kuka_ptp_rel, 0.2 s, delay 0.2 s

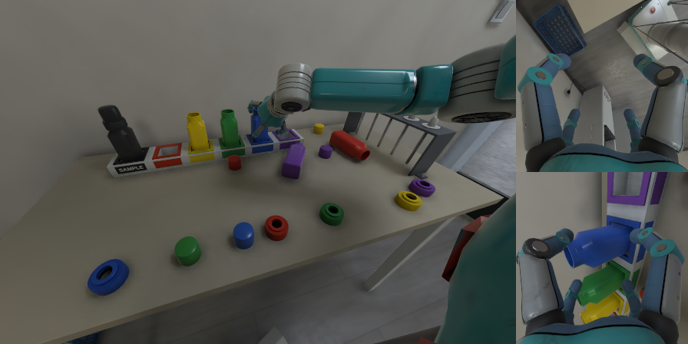R joints 27 51 -40 104 6 -69 -62, 561 -378 130, 75 -27 -60, -16 81 -56, 92, tips 0 -53 123, 52 0 123, 0 52 123, -52 0 123. L joints 94 89 -84 127 -73 83 -34, 349 327 326, -1 1 -100, 0 -100 -1, 100, tips 0 57 123, 57 0 123, 0 -57 123, -57 0 123. Torso joints 493. Base. Head -36 38. Camera 146 -51 339, 64 -46 -62, -59 -81 0

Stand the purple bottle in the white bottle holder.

R: PTP_REL {A1 0.42, A2 1.97, A3 4.57, A4 -2.18, A5 15.29, A6 -3.61, A7 -1.08}
R: GRIP(93.5)
R: SET_middle({middle_x 0.0, middle_y 1.0, middle_z 0.1})
L: GRIP(100.4)
